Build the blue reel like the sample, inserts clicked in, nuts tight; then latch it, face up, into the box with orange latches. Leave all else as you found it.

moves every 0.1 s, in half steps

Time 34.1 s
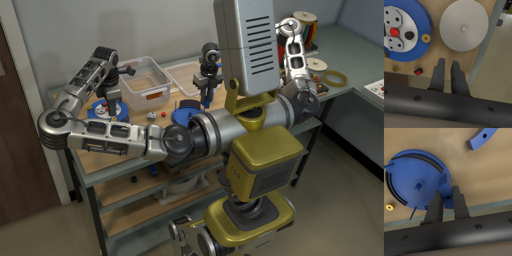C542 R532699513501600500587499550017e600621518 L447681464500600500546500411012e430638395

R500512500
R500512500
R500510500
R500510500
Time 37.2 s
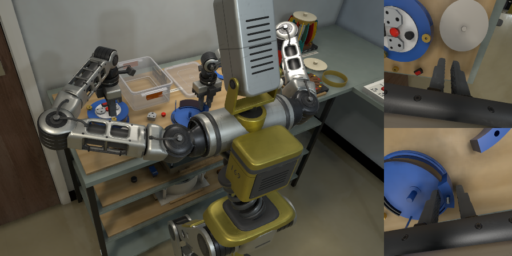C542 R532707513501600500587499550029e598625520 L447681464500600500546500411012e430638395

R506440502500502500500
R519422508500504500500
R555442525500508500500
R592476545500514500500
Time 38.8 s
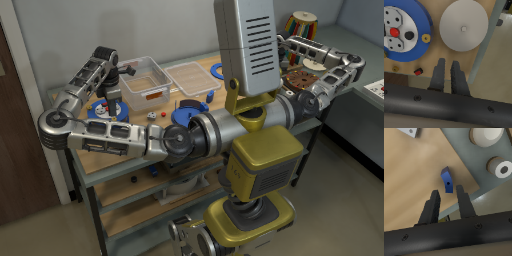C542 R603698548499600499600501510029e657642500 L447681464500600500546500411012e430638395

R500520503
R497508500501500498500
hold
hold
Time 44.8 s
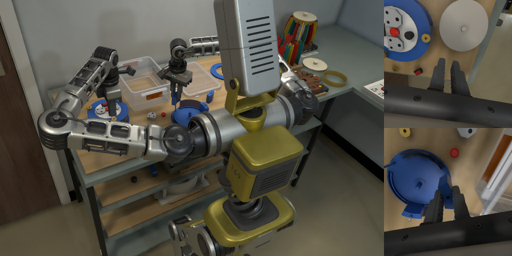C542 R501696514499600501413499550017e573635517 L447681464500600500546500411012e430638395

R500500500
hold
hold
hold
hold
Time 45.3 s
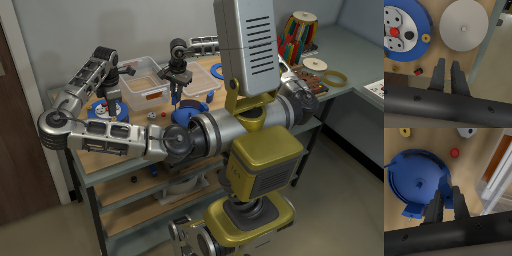C542 R501696514500600501413499550017e573635517 L447681464500600500546500411012e430638395

hold
R500500500
R501504498
R501508498
R503510500
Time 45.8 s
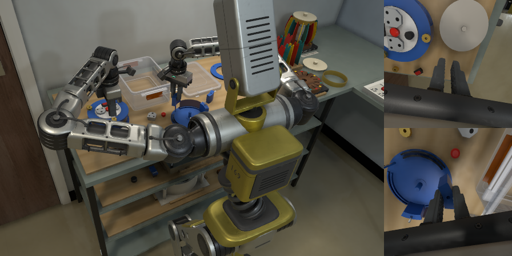C542 R501698513500600501413499550017e573635517 L447681464500600500546500411012e430638395

R500510500
R500512500
R500512500
R500512500
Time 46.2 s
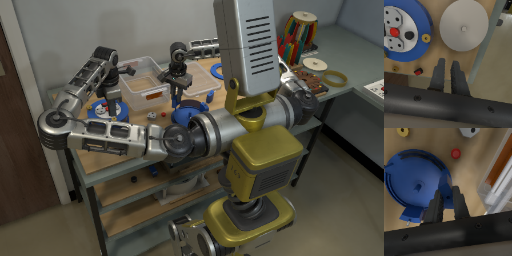C542 R501700513500600501413499550017e573637517 L447681464500600500546500411012e430638395

R500510500
R500512500
R500512500
R500512500
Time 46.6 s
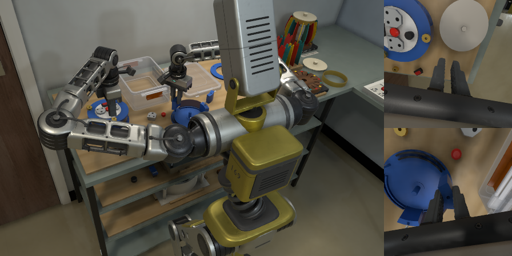C542 R501703513500600501413499550017e573638518 L447681464500600500546500411012e430638395

R500510500
R500510500
R500510500
R500512500
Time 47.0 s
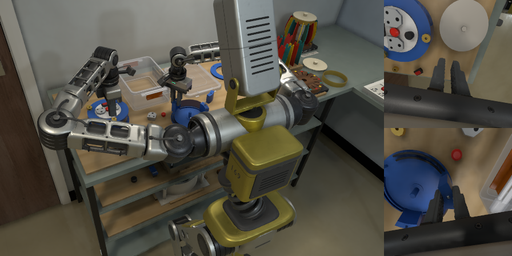C542 R501705513500600501413499550017e573639518 L447681464500600500546500411012e430638395

R500512500
R500512500
R500512500
R499512502
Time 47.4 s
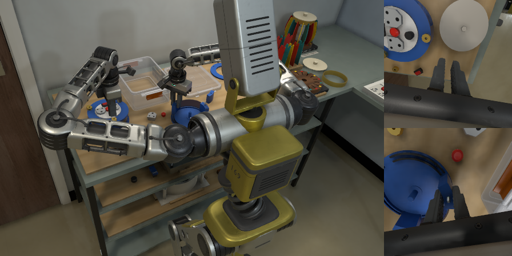C542 R501707513500600501413499550017e572640518 L447681464500600500546500411012e430638395

R499510502
R500508500
R500506500
R500506500
hold
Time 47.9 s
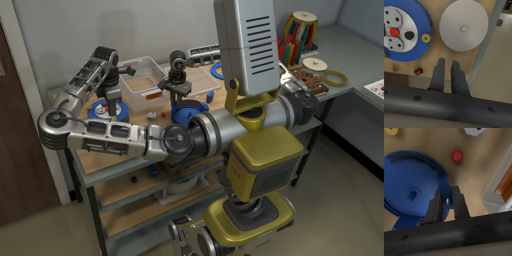C542 R501709514500600501413499550017e572641518 L447681464500600500546500411012e430638395

hold
R500500500
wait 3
R500500500500500500510
R500500500500500500509
hold
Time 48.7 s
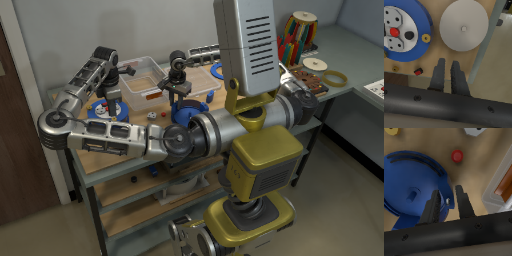C542 R501709513500600501413499550027e572641518 L447681464500600500546500411012e430638395

hold
hold
hold
R500488500500500500503
R502472501
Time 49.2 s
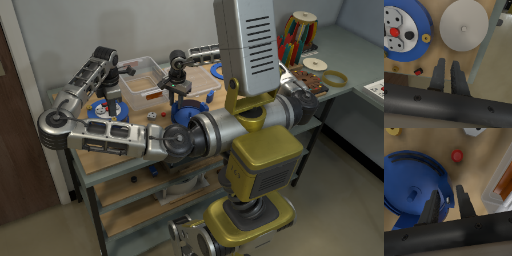C542 R501707513500600501413499550029e572641518 L447681464500600500546500411012e430638395

R514446509
R532432518500498500500
R562450538
R589484558498498499500
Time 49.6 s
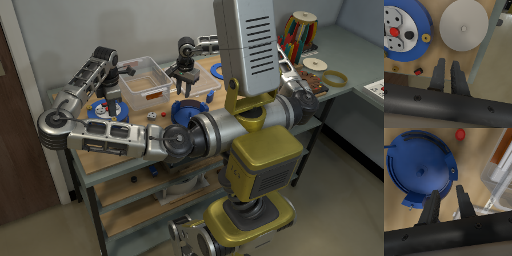C542 R511696520499600501413499549029e580635520 L447681464500600500546500411012e430638395

R603506567498498499500
R604514565498496499500
R595516561
R585514554e574504502
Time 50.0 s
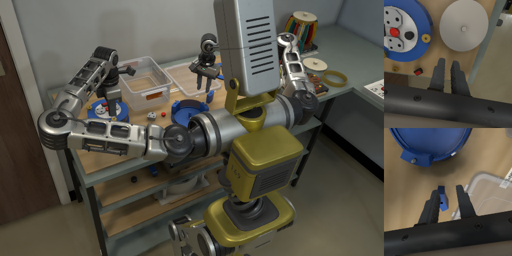C542 R532699533500600500412500547029e601638524 L447681464500600500546500411012e430638395

R562508538500498500500
R538504523
R517504511
R505502504
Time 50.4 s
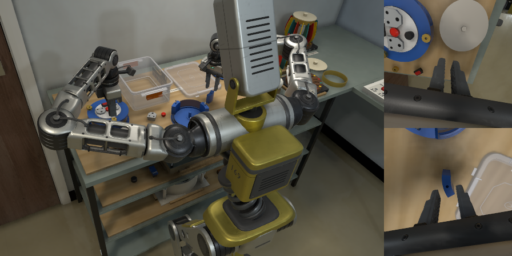C542 R539700538499600500411499546029e610638523 L447681464500600500546500411012e430638395

hold
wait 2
R500512500
R503524500
R503534500
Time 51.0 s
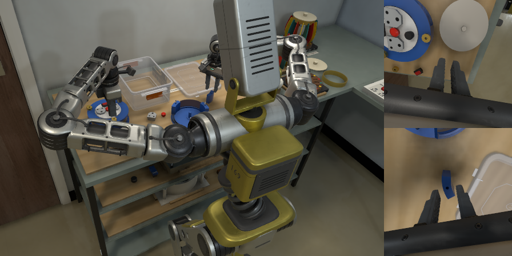C542 R539702538500600500411500546029e610639524 L447681464500600500546500411012e430638395

R500538500
R500536500
R500526500
R500514500
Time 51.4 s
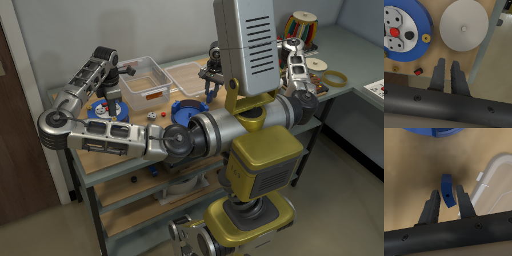C542 R539709538500600500411500546029e609642524 L447681464500600500546500411012e430638395

hold
R500500500
hold
R500500500500500500471
hold
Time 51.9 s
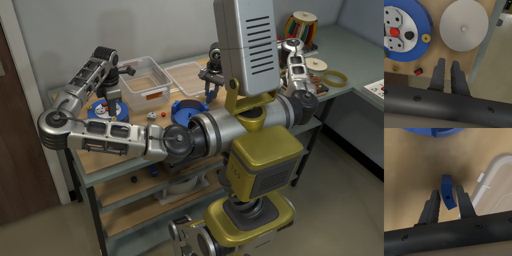C542 R539710538500600500411500546027e609643524 L447681464500600500546500411012e430638395

hold
hold
hold
hold
R500484500
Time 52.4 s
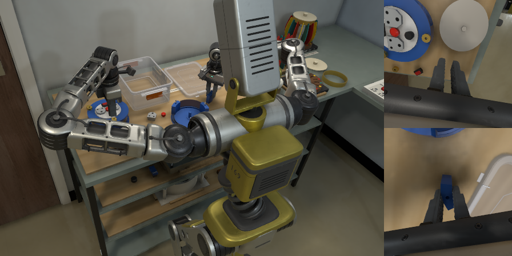C542 R539710538500600500411500546017e609643524 L447681464500600500546500411012e430638395

R498462499500502500500
R496430492500506500500
R492410478498514499500
R475414446500532500500e482448490
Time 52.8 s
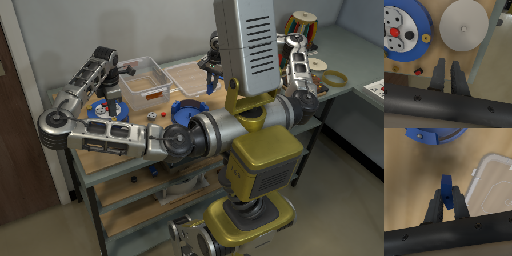C542 R538694534499600500415500553017e610637523 L447681464500600500546500411012e430638395

R459438412501554498500
R450466391501566498500
R448486384498572499500
R446496380499574502500
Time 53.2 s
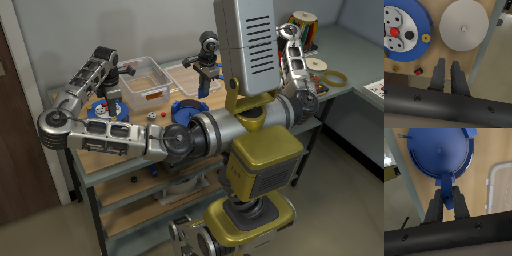C542 R527688511501600500450500587017e600628521 L447681464500600500546500411012e430638395

R446498380499574502500e427464479
R450502388499570502500e425462472
R455508403500562500500
R473520439500540500500
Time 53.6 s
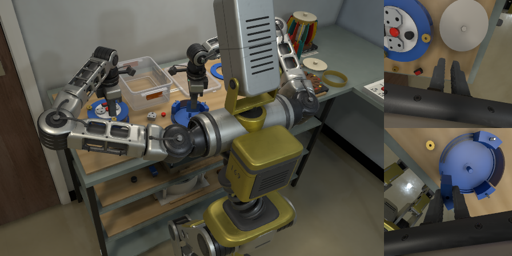C542 R517689489501600501495499600017e584620516 L447681464500600500546500411012e430638395

R489528475499518502500
R498520496
hold
R499500502
hold
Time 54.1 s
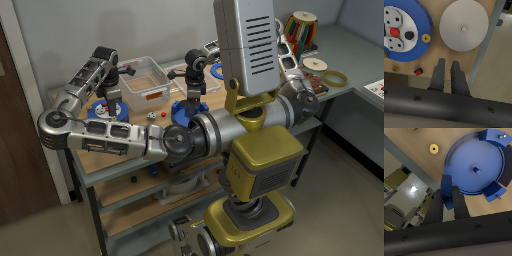C542 R517692487500600500499500600017e581621515 L447681464500600500546500411012e430638395

hold
hold
R500502500
R501508498498500499500
R501512498
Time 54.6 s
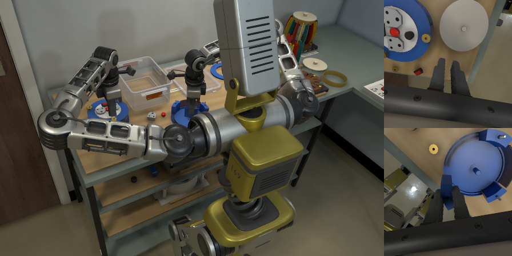C542 R517693487500600500499500600017e581622515 L447681464500600500546500411012e430638395

R500512500
R500512500
R500512500
R500512500
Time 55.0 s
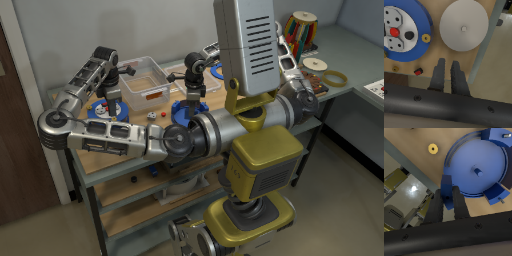C542 R517695487500600499499501600017e580623516 L447681464500600500546500411012e430638395

R500512500
R500512500
R500512500
R501512498
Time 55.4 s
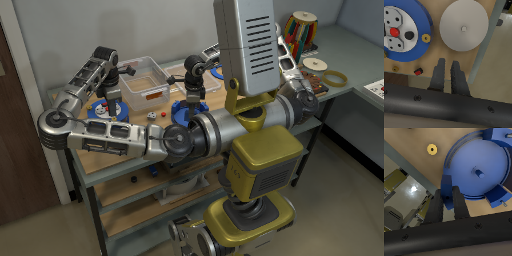C542 R517698487500600499499501600017e580624516 L447681464500600500546500411012e430638395

R501512498
R500510500
R499510502
R499512502
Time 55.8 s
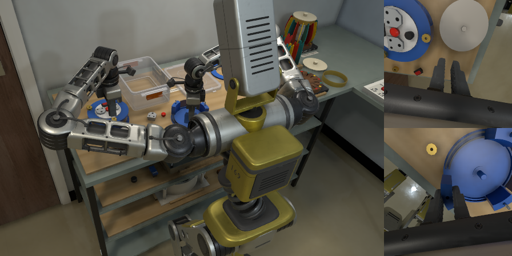C542 R517700487501600499499501600017e579625516 L447681464500600500546500411012e430638395

R500512500
R501512498
R500512500
R500512500
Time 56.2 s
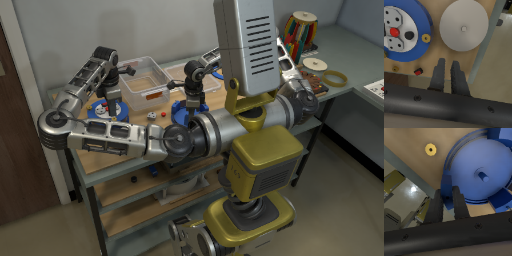C542 R517703487500600499499501600017e579627517 L447681464500600500546500411012e430638395

R500512500
R500510500
R500510500
R500512500
